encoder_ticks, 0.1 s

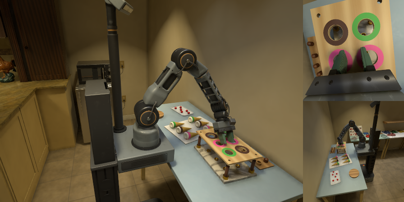R joints 6 28 117 -51 45 126, 460 -143 995, 0 -55 -84, -100 3 -1, 37. Torso joints 580. Base. Camera -158 -756 1522, 29 88 -37, 95 -31 1
2113,2362,3376,1471,2558,3483,37,580,0,0,2048

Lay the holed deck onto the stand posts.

2111,2368,3379,1465,2553,3494,0,580,0,0,2048
